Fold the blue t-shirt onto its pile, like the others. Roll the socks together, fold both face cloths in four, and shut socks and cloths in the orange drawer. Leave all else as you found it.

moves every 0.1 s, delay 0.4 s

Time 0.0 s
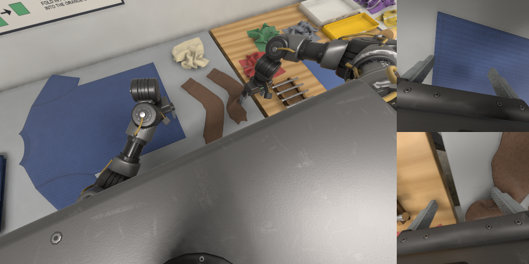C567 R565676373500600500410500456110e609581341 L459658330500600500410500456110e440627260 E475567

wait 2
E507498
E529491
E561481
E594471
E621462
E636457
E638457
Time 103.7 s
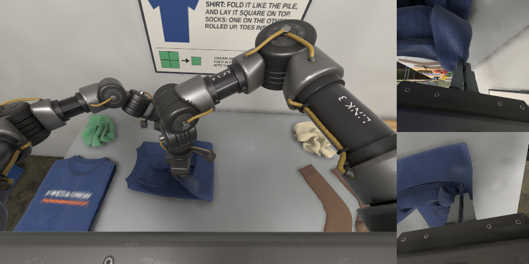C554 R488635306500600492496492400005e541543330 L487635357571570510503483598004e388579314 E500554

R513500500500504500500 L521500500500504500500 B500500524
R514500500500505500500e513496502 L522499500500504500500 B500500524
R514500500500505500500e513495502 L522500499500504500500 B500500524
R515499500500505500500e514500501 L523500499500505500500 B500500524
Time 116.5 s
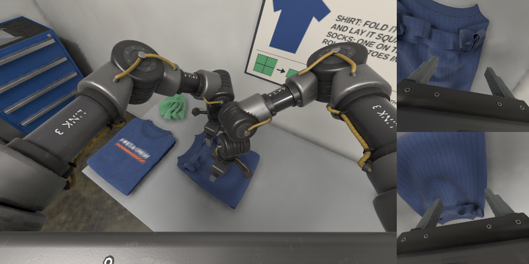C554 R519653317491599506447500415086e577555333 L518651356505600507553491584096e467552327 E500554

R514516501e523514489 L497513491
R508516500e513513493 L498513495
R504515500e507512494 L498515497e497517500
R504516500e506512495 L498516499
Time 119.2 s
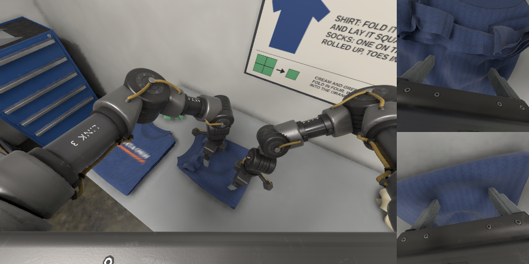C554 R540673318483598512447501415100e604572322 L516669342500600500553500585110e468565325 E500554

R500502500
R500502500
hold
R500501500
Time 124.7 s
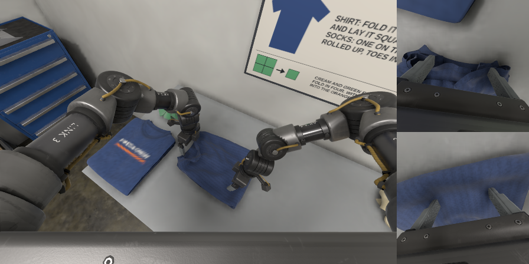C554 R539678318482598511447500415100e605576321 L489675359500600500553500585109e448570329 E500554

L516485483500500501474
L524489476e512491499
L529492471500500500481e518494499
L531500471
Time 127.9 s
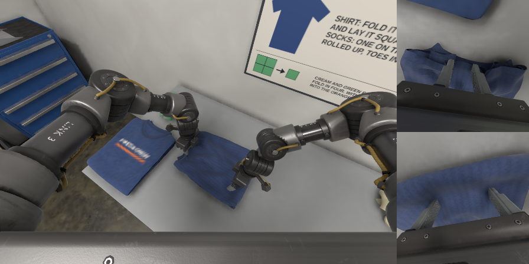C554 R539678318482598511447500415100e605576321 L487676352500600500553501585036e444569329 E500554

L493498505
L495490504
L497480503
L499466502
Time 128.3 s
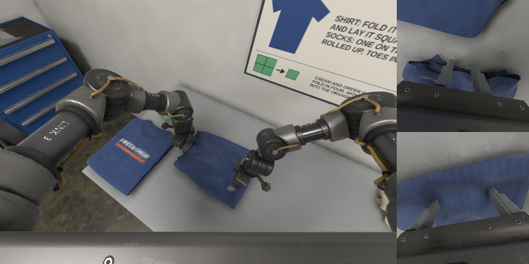C554 R539678318482598511447500415100e605576321 L482676355499600500553501585036e441569330 E500554

L500459502
L501472502
L500491500
R500502501
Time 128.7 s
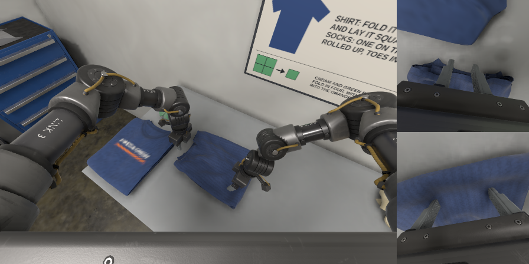C554 R539678318482598511447500415100e605576321 L480673357500600500553501585036e438566331 E500554

hold
hold
hold
hold
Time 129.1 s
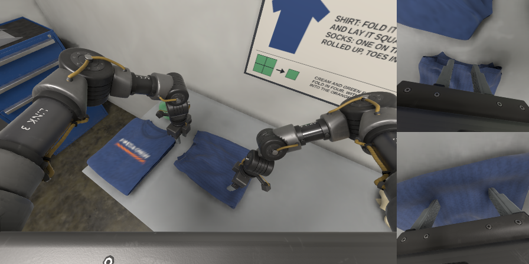C554 R539678318482598511447500415100e605576321 L479660357500600500553500585036e435558332 E500554

R499490500498499496497 L502499500500503500500
R497477499495498492495 L503499500500507500504e504494500
R495470499493496488500 L503498500500510500500
R494468498493494486492 L502498500500513500503
R492476498495489490500 L504497499500514499500
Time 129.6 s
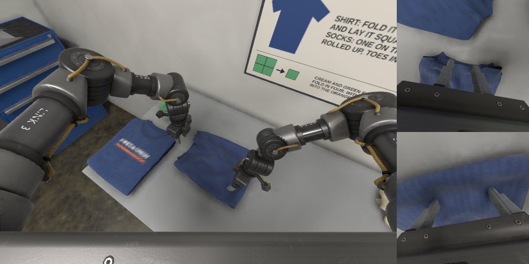C554 R539678318482598511447500415100e605576321 L479660357500600500553501585036e435558332 E500554

R489487499498484496496 L504497499500514500503
R488493499500481499500e479490506 L505497499500514500500
R486495498500481499496 L506498499500513500500
R483496498500481499500 L505498499500513500500
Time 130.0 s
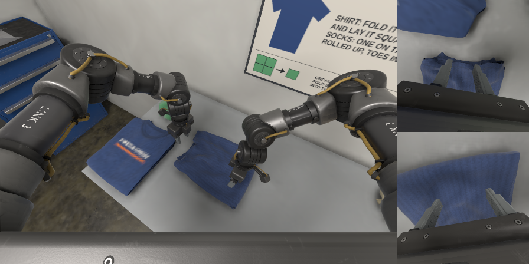C554 R538668317494600503451500413090e590565329 L481660357499600500563501578043e437555332 E500554

R480496497500481500496 L504498499500514500505
R479496496500481500500 L503497499500514500500
R478496496500481500496 L505497499500514500503
R477497495500481500500 L505498499500513500500
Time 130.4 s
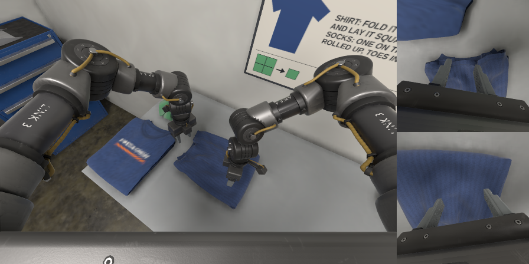C554 R532662317500600500477501403082e581560332 L483658357500600500579500561046e439553332 E500554

R475498495500481500496 L505498499500513500500
R473498495500481500500 L504498499500514500500
R471498494500482500496e470496500 L504497499500514499505
R469498493500482500500e466497498 L505497499500514499500
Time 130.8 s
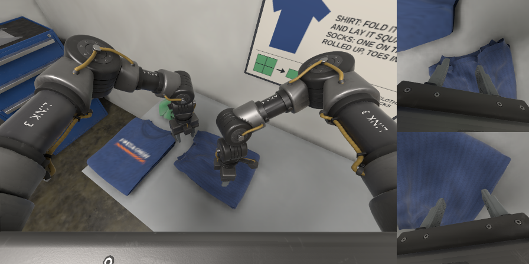C554 R523660315501600501506501400074e572559333 L485657357500600500591500542054e442551332 E500554

R469499492500481500497e468499497 L504497499500513500500
R471500493500483501500e471499496 L504498499500512500500
R474499494500486501500 L504498500500511500503
R479499495500489500500 L503499500500508500500
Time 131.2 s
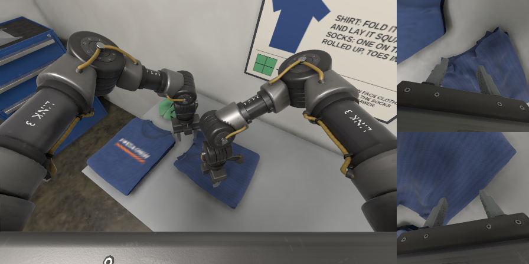C554 R512660312500600501534500406066e559558333 L487656356500600500597500523059e444549332 E500554

R484500497500492500500 L502499500501505500500
R491500498500495500500 L501499499500503500500
hold
hold
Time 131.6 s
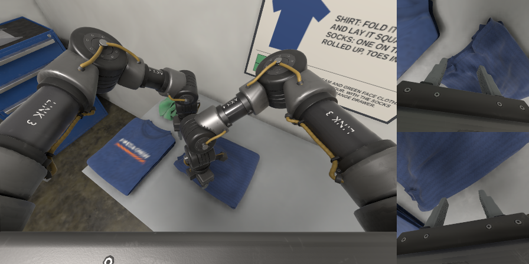C554 R499659309500600500557500418063e546558331 L489656356500600500600500504062e446548332 E500554

hold
hold
hold
B500500492
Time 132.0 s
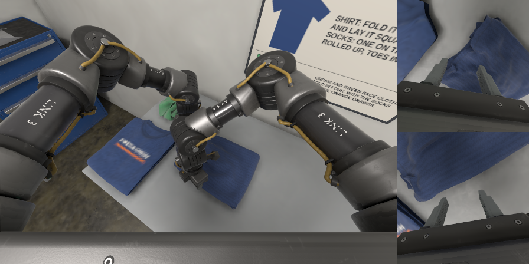C554 R495659308500600500564500423063e541558330 L489655356500600500600500499062e447547332 E500554

B500500479
L502500500 B500500463
R503500500 B500500450
L503500500 B500500440
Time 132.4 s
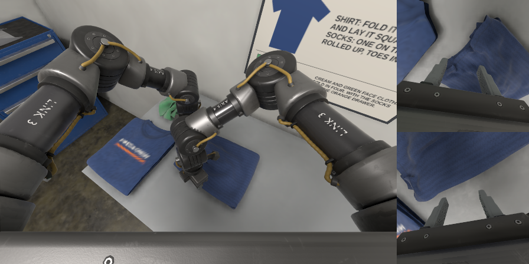C554 R495659308500600500563500423063e541558330 L489655356500600500600500499062e447547332 E500554

B500500432
B500500429
L500499499 B500500429
B500500432
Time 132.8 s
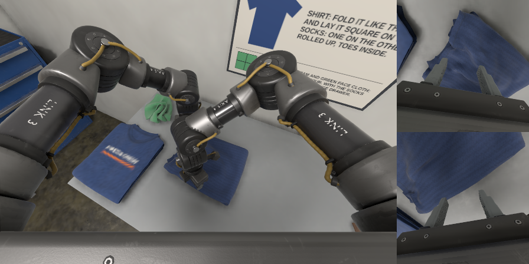C554 R495659308500600500563500423063e539558331 L490655356500600500600500499062e444547330 E500554

B500500439
L500500500 B500500448
L499500500 B500500461
B500500475
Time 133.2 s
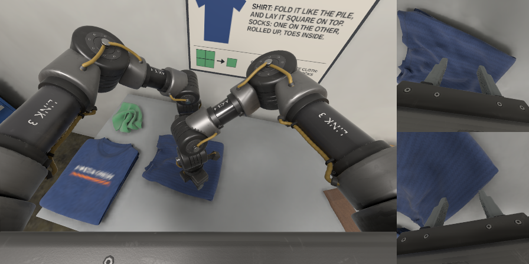C554 R495659308500600500563500423063e539558331 L490655356500600499600500499062e444547330 E500554

L497500500 B500500490
R498500500 L497500500
hold
hold
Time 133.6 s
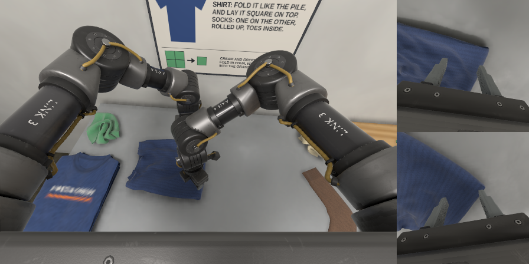C554 R495659308500600500563500423063e540558331 L489655356500600499600500499062e446547331 E500554

hold
hold
R501501500500496500500 L502502499
R500503499500491500500 L503505499e501509500
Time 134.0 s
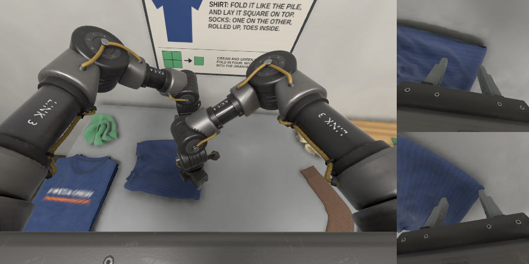C554 R495659308500600500563500423063e542558330 L489655356500600500600500499062e447547332 E500554

R500505499500486500500 L505508499500501500500e503513500
R501507500500483500500 L507510499e504513498
R502507500500482500500 L509510498
R501507499500481500500e502506500 L509510498
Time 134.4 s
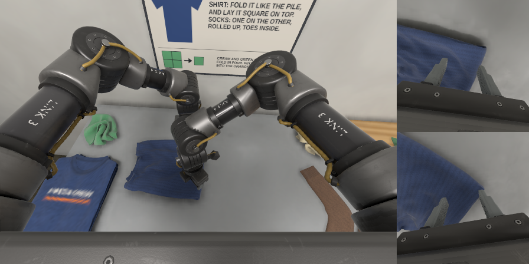C554 R495660308500600500567500425063e541558330 L490656356500600500600500499062e447548332 E500554

R501507499500481500500e506513500 L508510498501501500500
R501507499500482500500 L508510499
R501507499500482500500 L508510499500501500500
R501507499500482500500 L507510498
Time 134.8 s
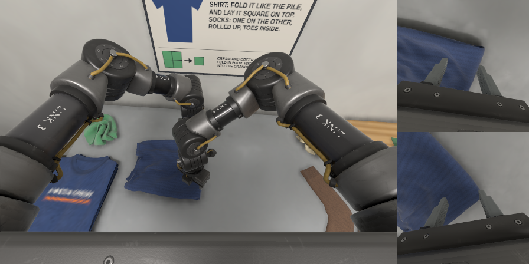C554 R495663308500600500583500445063e541558330 L493660355500600499600500498062e449553331 E500554

R501506499500484500500e502507499 L506509498e505513498
R501505499500486500500e506511499 L506508499e503515498
R501504500500489500500e505508500 L505506499501501500500
R501503500500492500500 L504504499
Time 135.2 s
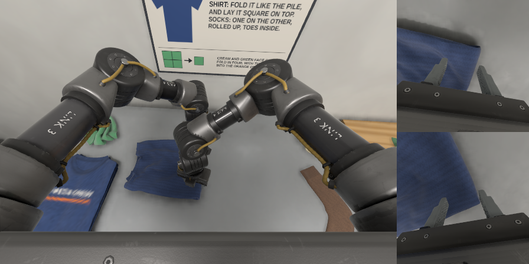C554 R496666308500600500596500471063e541562330 L496665355500600500600500497062e453557330 E500554

R500502499500496500500 L502502500
hold
hold
R500499500
